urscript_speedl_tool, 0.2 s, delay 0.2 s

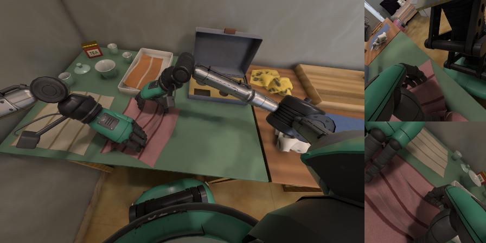R -88 401 284, 0 100 0, -99 0 17, 90, tips 15 -5 124, 21 99 125, 4 99 125, -12 100 122, -27 97 106. L -158 395 134, 1 100 0, -95 1 31, 74, tips 15 -2 124, 21 -91 125, 4 -92 125, -12 -92 122, -27 -93 108. Base. Head -15 47. Camera 420, 5 87 50, 100 -6 0

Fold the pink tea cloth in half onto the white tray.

speedl(in_tool([0.000, 0.000, 0.000, 0.00, 0.00, 0.00]), a=5) # right
rq_move(17) # right
set_thumb([0.000, 0.000, 0.000]) # right
set_index([0.000, 0.000, 0.000]) # right
set_middle([0.000, 0.000, 0.000]) # right
set_ring([0.000, 0.000, 0.000]) # right
set_little([0.000, 0.000, 0.000]) # right
speedl(in_tool([0.000, 0.000, 0.000, 0.00, 0.00, 0.00]), a=5) # left
rq_move(59) # left
set_thumb([0.000, 0.001, 0.005]) # left
set_index([0.000, 0.000, 0.000]) # left
set_middle([0.000, 0.000, 0.000]) # left
set_ring([0.000, 0.000, 0.000]) # left
set_little([0.000, 0.000, 0.000]) # left
set_base([0.000, 0.000, 0.00])
set_head([0.00, 0.00])
